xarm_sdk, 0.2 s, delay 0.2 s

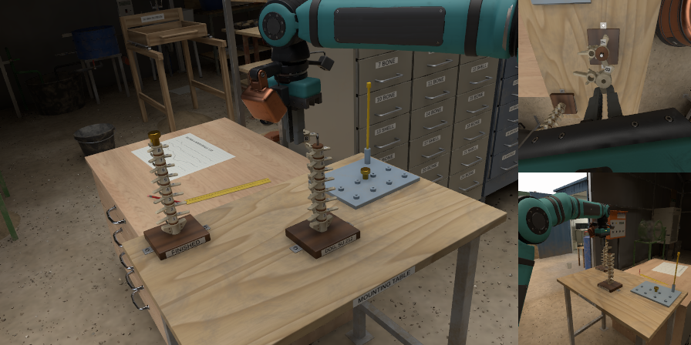R 856 74 273, 0 0 -100, -99 10 0, 10. Camera 338 740 605, 62 -66 -43, -76 -65 -10
arm.set_servo_cartesian([855.7, 74.0, 273.0, -179.8, 0.1, -95.9])
arm.set_gripper_position(76)

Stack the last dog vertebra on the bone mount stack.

arm.set_servo_cartesian([840.9, 40.8, 285.8, -179.8, 0.2, -81.4])
arm.set_gripper_position(0)
